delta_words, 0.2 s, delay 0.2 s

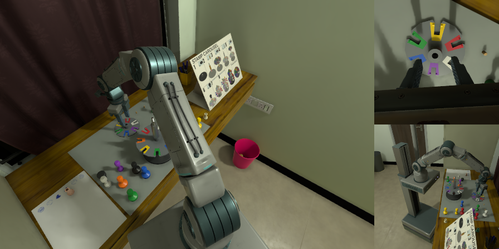R -310 632 588, 1 100 -1, 18 0 98, 50. Base. Camera 697, 0 75 66, 100 0 0

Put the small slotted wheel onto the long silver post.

R down 7 near 1 tipaway 0 B500500500
